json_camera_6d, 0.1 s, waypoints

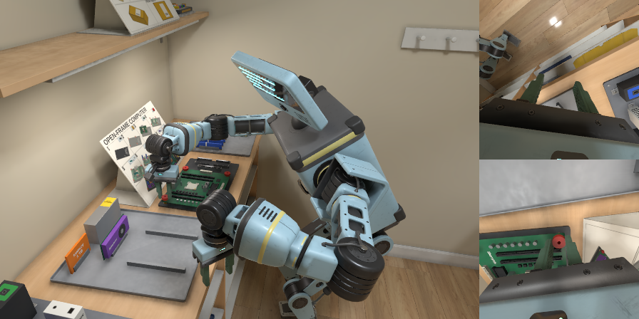R -279 133 1246, -2 87 50, -100 -5 5, 24. L -56 292 846, -2 87 49, -82 27 -51, 58. Base. Camera 786, 2 -87 -50
{"right": {"position": [-0.279, 0.133, 1.246], "rotation": [-0.072, 0.495, -0.866, -0.997, -0.051, 0.054], "gripper": 0.024}, "left": {"position": [-0.056, 0.292, 0.846], "rotation": [0.573, 0.415, -0.707, -0.819, 0.267, -0.508], "gripper": 0.058}, "base": [0.000, 0.000, 0.000]}

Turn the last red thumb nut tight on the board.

{"right": {"position": [-0.280, 0.133, 1.246], "rotation": [-0.068, 0.496, -0.866, -0.998, -0.050, 0.050], "gripper": 0.034}, "left": {"position": [-0.056, 0.292, 0.846], "rotation": [0.573, 0.415, -0.707, -0.819, 0.267, -0.508], "gripper": 0.058}, "base": [0.000, 0.000, 0.000]}
